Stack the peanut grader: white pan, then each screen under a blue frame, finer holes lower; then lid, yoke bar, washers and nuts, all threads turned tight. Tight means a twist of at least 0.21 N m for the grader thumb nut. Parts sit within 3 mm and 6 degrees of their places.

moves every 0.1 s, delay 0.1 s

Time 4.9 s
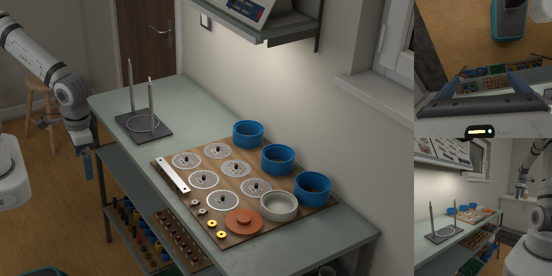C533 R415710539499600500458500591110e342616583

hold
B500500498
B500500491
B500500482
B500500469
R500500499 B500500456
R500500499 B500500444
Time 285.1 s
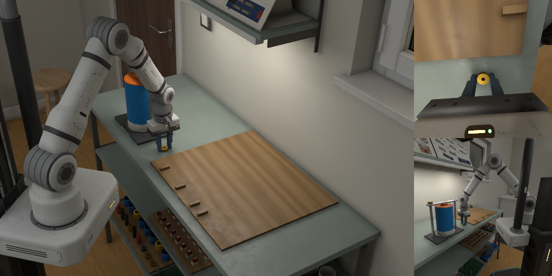C533 R460774652500600500414500449027e428642604

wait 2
R499499499
R499491499
R500482500
R500477500
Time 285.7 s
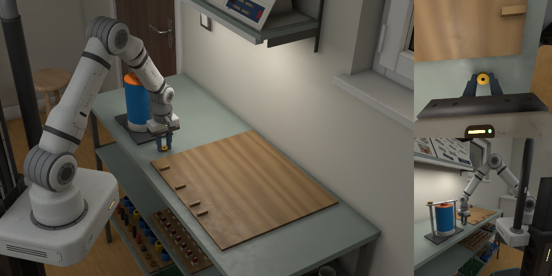C533 R460773652500600500414500449027e428641603

R500479500
R500488500
hold
R500500500
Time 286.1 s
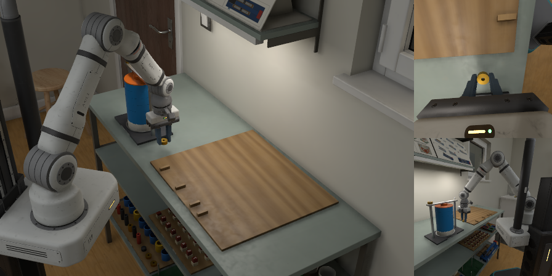C533 R460765652500600500414500449027e426637600

hold
hold
R498489498500503500500
R497479497500506500500
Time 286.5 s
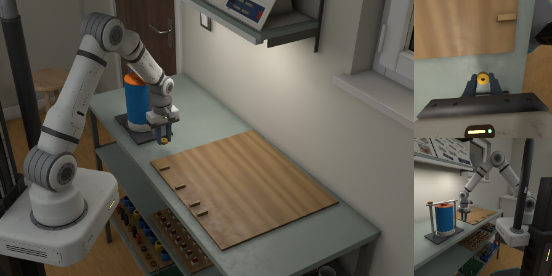C533 R460765652500600500414500450027e426637600

R496473496500512500500
R496475496500516500500
R497476497500519500500
R496476497500520501500
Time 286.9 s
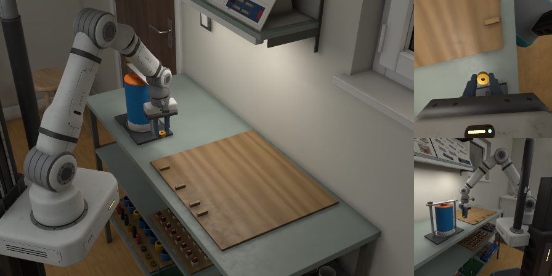C533 R459755651500600500406500466027e422632595

R496476497500521501500
R496476497500521500500
R496476497500520500500
R495475498500520500500
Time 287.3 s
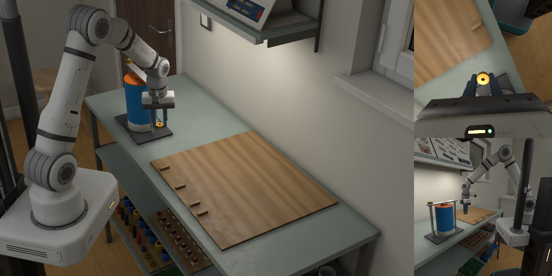C533 R457746649500600500400500494027e419628589

R496475499500520501500
R496476499500520501500
R496476500500520500500
R496476501500520500500
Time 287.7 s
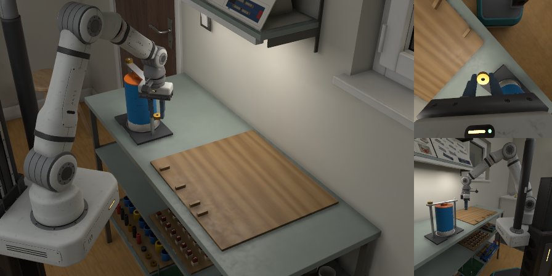C533 R455736649500600500402500522027e415625584

R496475503500520500500
R496476504500521501500
R496476505500521501500
R495477506500520501500
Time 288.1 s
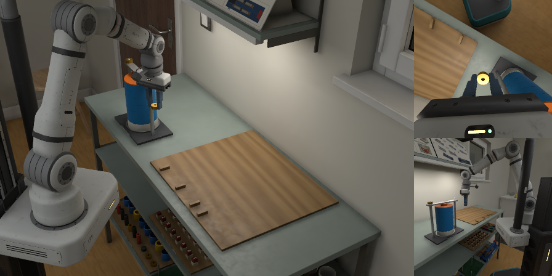C533 R454726650500600500413500549027e412622580

R496477508500520500500
R496477509500520500500
R497478511500520500500
R496479511500520500500
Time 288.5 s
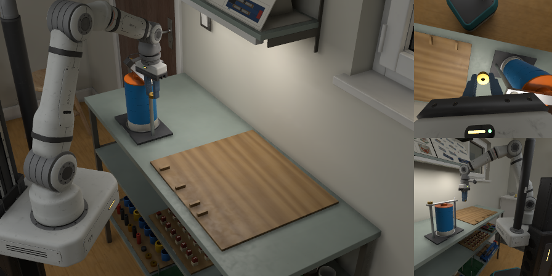C533 R452716654500600500433500574027e410621579

R496480512499518500500
R496480514500515501500
R496478521500509501500
R494477528
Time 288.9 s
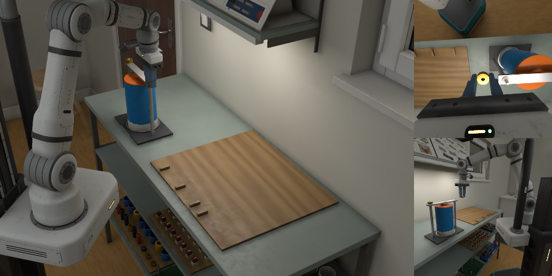C533 R451709659500600500449500586027e409621580

R493483533
R493492533
R496506523
R498515512
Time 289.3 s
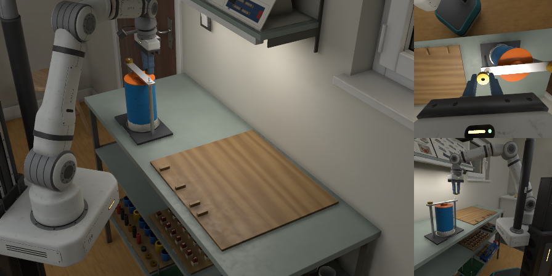C533 R448703671500600499450500586027e410625587

R500514503
R500506501
hold
hold
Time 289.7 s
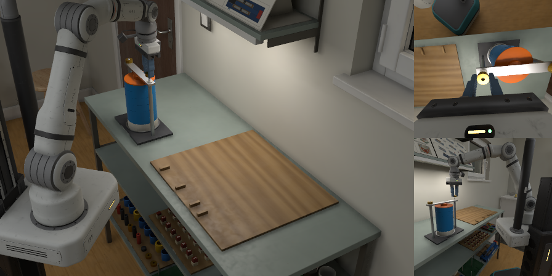C533 R448708673500600500450500586027e411627590

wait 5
R500500500
R500501501
R500503501
R499505500
R499506500
R500506500
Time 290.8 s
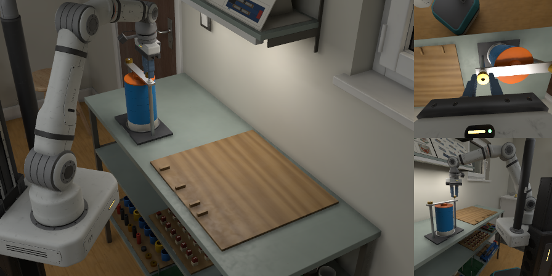C533 R448709673500600500450500586027e411627591

R500505500
R500505500
R500504500
R500503500
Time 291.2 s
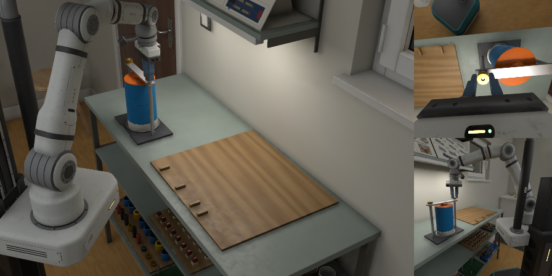C533 R448711673500600500450500586027e411627591

hold
R500502500
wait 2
R500502500500521500500
R500502500500542500500
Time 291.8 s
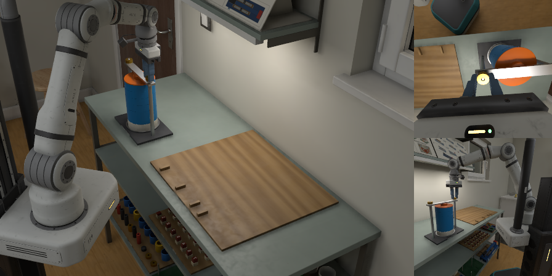C533 R448712673500600500451500587027e411627592

R500502500500553500500
R500502500500554501500
R500502500500555501500
R500502500500555501500
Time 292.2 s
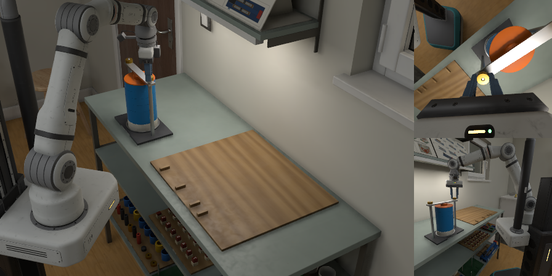C533 R448712674500600500510500599027e411627592

R500502500500555500500
R500502499500555500500
R500502499500555501500
R500502499500555501500
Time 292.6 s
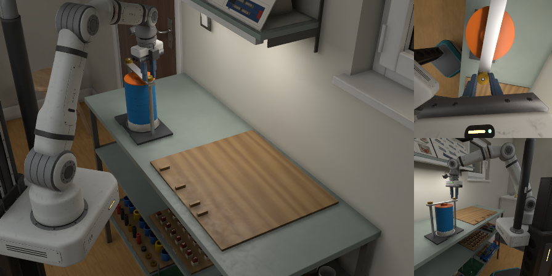C533 R448712674500600500581500558027e411627592

R500502499500555501500
R500502499499551501500
R499502499499534501500
R499502499500515501500
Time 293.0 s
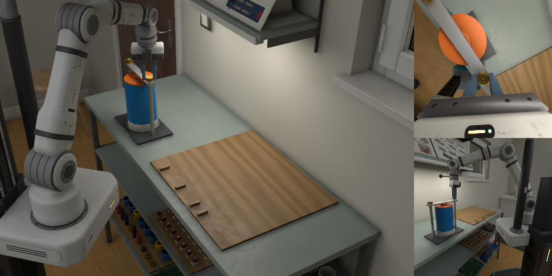C533 R448712674501600500600499498027e411627592

hold
hold
R500500500500500500500
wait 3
R500500500500500500510
R500500500500500500508
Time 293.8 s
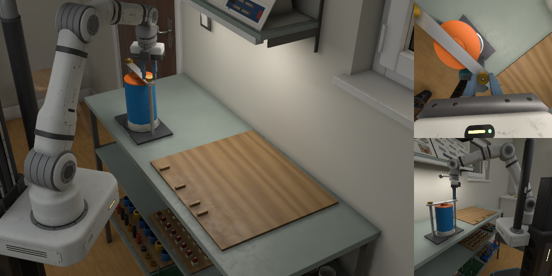C533 R448712674501600500599499485027e411627592

hold
hold
R500500500500499500500
R500500499499482500500
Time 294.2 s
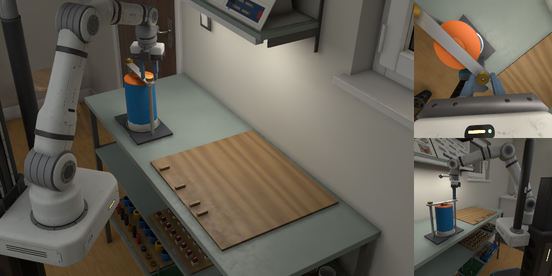C533 R448712674501600500599499485035e411627592

R499501499499460500500
R499501499500445500500
R500500499500441500500
R500499499500440500500
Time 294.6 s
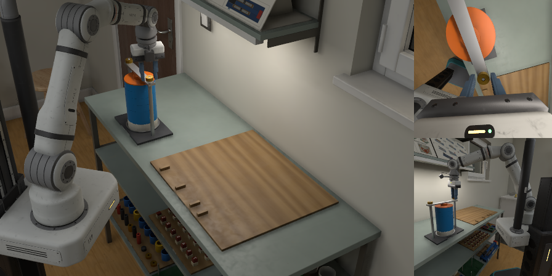C533 R448712674500600500592500539035e411627592

R500500500500440500500
R500500500500441500500
R500500500500441499500
R500500500500441499500
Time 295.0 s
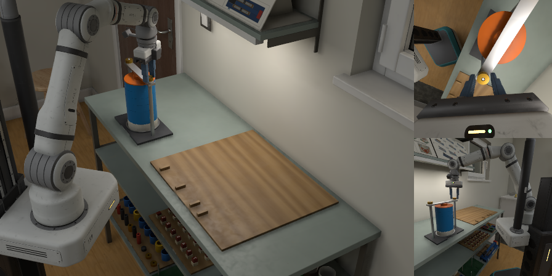C533 R448712674500600500534500594035e411627592

R500500500500440500500
R500500500500441500500
R500500500500441500500
R500500500500441499500
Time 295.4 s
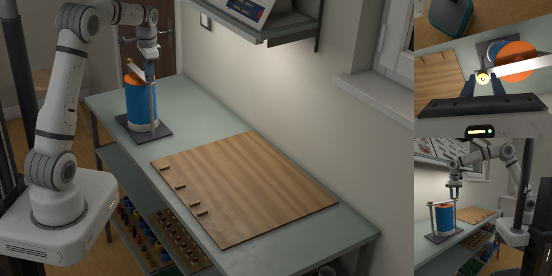C533 R448712674500600500454500589035e411627592

R500500500500440499500
R500500500500440499500
R500499500500441500500
R500499500500441500500
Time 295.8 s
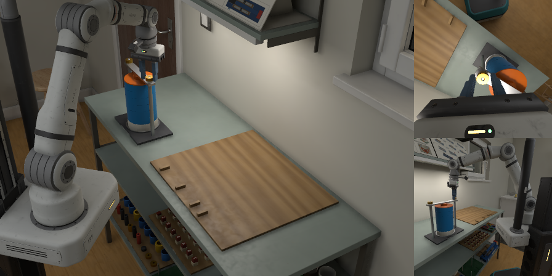C533 R448712674500600500401500516035e411627592

R500500500500441500500
R500500499500441499500
R500500499500441499500
R500500500500440499500
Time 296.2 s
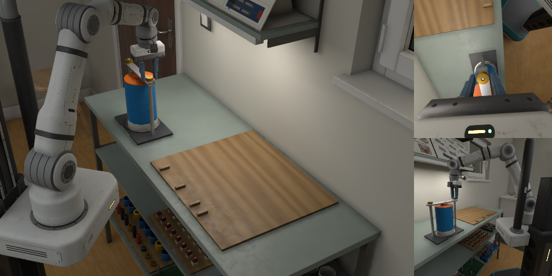C533 R448712673500600500421500439035e411627592

R500500500500440500500
R500500500500441500500
R500500500500441500500
R500500500501441499500
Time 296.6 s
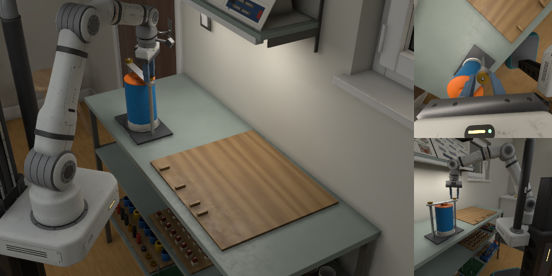C533 R448712673500600500481500402035e411628592

R500500500501440499500
R500499500500441499500
R500499500500442500500
R500500500500459500500
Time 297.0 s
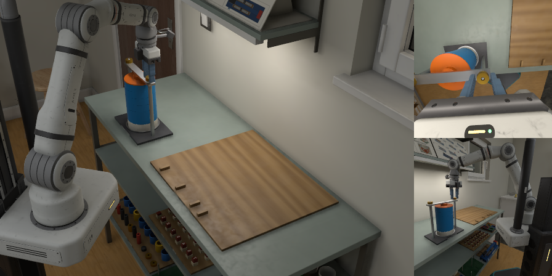C533 R448712674500600500567500425035e411628592

R500500500500481500500
hold
R500500500500500500465
hold
